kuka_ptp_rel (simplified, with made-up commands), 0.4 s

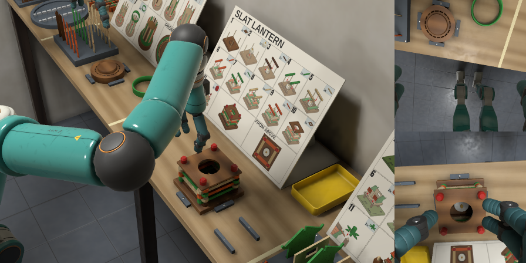R joints 126 102 -82 110 109 -96 -46, 446 -368 187, 0 0 -100, 12 99 0, 50, tips 0 -34 145, 12 33 147, -12 33 147. L joints 136 61 -75 91 -67 104 -27, 509 129 263, 0 0 -100, 0 -100 0, 126, tips 0 75 145, 12 -74 147, -12 -74 147. Torso joints 360. Base. Camera -110 -1078 953, 49 60 -64, 77 -63 0

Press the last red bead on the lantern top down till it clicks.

END
